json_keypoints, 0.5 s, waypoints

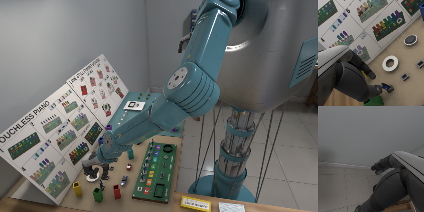R 542 -165 255, 0 0 -100, 100 0 0, 96, tips 15 -12 123, 21 106 124, 4 106 125. L 149 647 73, 0 0 -100, -76 -65 0, 7, tips 15 -31 124, 15 -62 125, 7 -43 74. Base. Camera -376 774 668, 67 -52 -53, -62 -78 -2
{"right": {"points": [542.5, -165.2, 375.1, 484.5, -165.2, 255.1, 600.5, -165.2, 255.0], "thumb": [15.0, -12.0, 123.1], "index": [21.2, 105.6, 124.3], "middle": [4.0, 106.3, 125.3]}, "left": {"points": [149.1, 647.5, 192.9, 138.9, 638.6, 72.9, 159.6, 656.2, 72.9], "thumb": [15.1, -30.7, 123.9], "index": [15.3, -62.4, 125.0], "middle": [6.6, -43.2, 73.9]}, "base": [0.0, 0.0, 0.000]}

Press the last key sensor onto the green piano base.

{"left": {"points": [149.7, 646.1, 161.0, 139.6, 637.3, 41.1, 160.0, 654.6, 41.0], "thumb": [15.2, -30.3, 123.9], "index": [15.5, -62.0, 124.9], "middle": [6.5, -43.3, 73.4]}, "base": [0.0, -0.1, 0.000]}
